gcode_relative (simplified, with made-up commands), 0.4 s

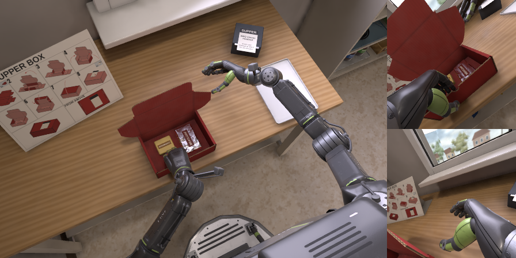R 655 -147 913, 8 86 -51, 100 -9 0, 72, tips 15 3 124, 21 91 125, 4 90 125, -12 92 122, -28 93 108. L 437 70 837, 13 0 -99, -99 10 -13, 26, tips 15 -26 124, 21 -67 125, 4 -68 125, -12 -68 121, -28 -70 109. Base. Camera 148 166 1885, 34 -17 -92, -42 -91 1

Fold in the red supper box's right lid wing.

T2 G91 G1 X0.0 Y0.0 Z0.0 A0.0 B0.0 C0.0 S13.1
T2 M100 (thumb) 0.1 -4.2 0.0
T2 M100 (index) 0.0 6.4 0.1
T2 M100 (middle) 0.0 6.6 0.0
T2 M100 (ring) 0.0 6.2 0.0
T2 M100 (little) -0.1 6.1 0.0
